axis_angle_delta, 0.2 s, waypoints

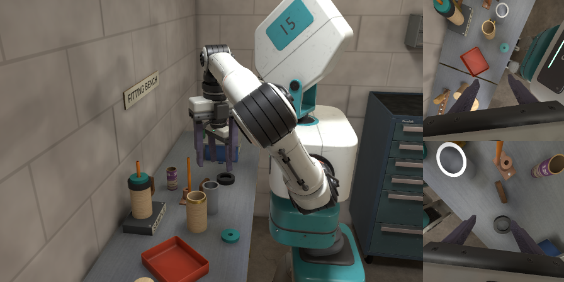R 333 -296 121, -6 -5 -100, 70 -71 -1, 95. L 287 140 353, 0 -1 -100, -87 -50 0, 78. Base. Camera 161 956 748, 15 -91 -39, -99 -16 -1

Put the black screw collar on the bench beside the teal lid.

right position: -0.5 -4.1 -3.2; rotation: 0.06 -0.13 -0.99 19.2
left position: 0.0 0.0 0.0; rotation: 0.90 -0.43 -0.09 0.1
base: 0.0 0.0 0.0
